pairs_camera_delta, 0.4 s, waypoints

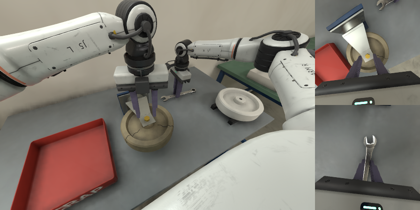R 114 -65 676, -1 70 71, -36 -67 65, 20. L -39 27 394, 0 70 72, 99 -7 7, 44. Base. Head -29 46. Camera 451, 0 -70 -71

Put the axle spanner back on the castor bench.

R: position x=+0 y=+1 z=+0 rotation rx=+0.0 ry=-0.1 rz=+0.1 grip=+28 | L: position x=+0 y=+2 z=+1 grip=-15 | base forward=+0 left=+0 turn_left=+0.0
